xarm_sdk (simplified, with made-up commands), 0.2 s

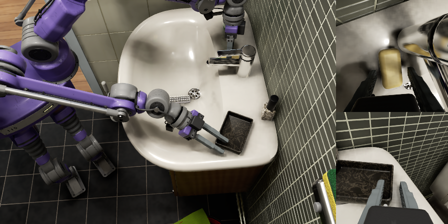R 562 454 876, 75 43 -50, 50 -87 0, 28. L 315 698 874, 21 -14 -97, 64 -73 24, 56. Camera 790 159 1774, -41 23 -88, 58 81 -6
right.set_servo_cartesian([561.9, 453.9, 875.8, 179.8, -60.1, 29.9])
right.set_gripper_position(294)
left.set_servo_cartesian([314.9, 697.6, 874.3, 165.9, -3.9, 42.1])
left.set_gripper_position(595)

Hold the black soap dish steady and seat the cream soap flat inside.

right.set_servo_cartesian([561.7, 454.3, 875.8, 179.8, -60.0, 29.9])
left.set_servo_cartesian([314.9, 697.6, 874.6, 165.7, -3.7, 42.1])
